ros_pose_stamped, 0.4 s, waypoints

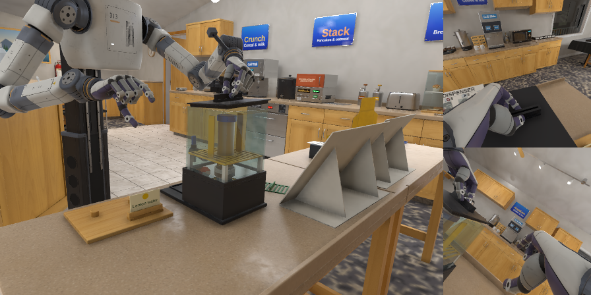R 516 -346 1089, 75 -4 -66, 65 -3 76, 48, tips 15 4 124, 15 90 126, 6 44 74, -10 40 66, -22 39 60. L 650 -122 1129, -11 -52 -85, -94 33 -8, 1, tips 16 -36 124, 16 -58 125, 6 -45 62, -10 -43 56, -22 -42 51. Camera 1012 -919 1174, -42 88 -23, 90 44 4
right_pose: {position: {x: 0.5165, y: -0.3465, z: 1.0892}, orientation: {x: 0.660, y: 0.626, z: 0.284, w: 0.302}}
right_gripper: {position: 0.0478}
right_thumb: {thumb_x: 0.0149, thumb_y: 0.0039, thumb_z: 0.1244}
right_index: {index_x: 0.0152, index_y: 0.0896, index_z: 0.1255}
right_middle: {middle_x: 0.0062, middle_y: 0.0437, middle_z: 0.0739}
right_ring: {ring_x: -0.0099, ring_y: 0.0402, ring_z: 0.0662}
right_little: {little_x: -0.0216, little_y: 0.0387, little_z: 0.0597}
left_pose: {position: {x: 0.6498, y: -0.1218, z: 1.1286}, orientation: {x: 0.546, y: -0.791, z: 0.191, w: 0.201}}
left_gripper: {position: 0.0007}
left_thumb: {thumb_x: 0.0155, thumb_y: -0.0355, thumb_z: 0.1236}
left_index: {index_x: 0.0159, index_y: -0.0577, index_z: 0.1248}
left_middle: {middle_x: 0.0063, middle_y: -0.0449, middle_z: 0.0624}
left_ring: {ring_x: -0.0102, ring_y: -0.0435, ring_z: 0.0556}
left_little: {little_x: -0.0220, little_y: -0.0420, little_z: 0.0508}

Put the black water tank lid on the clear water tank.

right_pose: {position: {x: 0.5164, y: -0.3464, z: 1.0898}, orientation: {x: 0.660, y: 0.626, z: 0.284, w: 0.302}}
right_gripper: {position: 0.0475}
right_thumb: {thumb_x: 0.0149, thumb_y: 0.0041, thumb_z: 0.1244}
right_index: {index_x: 0.0153, index_y: 0.0895, index_z: 0.1256}
right_middle: {middle_x: 0.0063, middle_y: 0.0437, middle_z: 0.0740}
right_ring: {ring_x: -0.0099, ring_y: 0.0402, ring_z: 0.0663}
right_little: {little_x: -0.0214, little_y: 0.0386, little_z: 0.0596}
left_pose: {position: {x: 0.6444, y: -0.1246, z: 1.1226}, orientation: {x: 0.546, y: -0.791, z: 0.191, w: 0.200}}
left_gripper: {position: 0.0000}
left_thumb: {thumb_x: 0.0183, thumb_y: -0.0633, thumb_z: 0.1116}
left_index: {index_x: 0.0217, index_y: -0.0299, index_z: 0.1108}
left_middle: {middle_x: 0.0063, middle_y: -0.0450, middle_z: 0.0631}
left_ring: {ring_x: -0.0103, ring_y: -0.0438, ring_z: 0.0554}
left_little: {little_x: -0.0216, little_y: -0.0420, little_z: 0.0508}
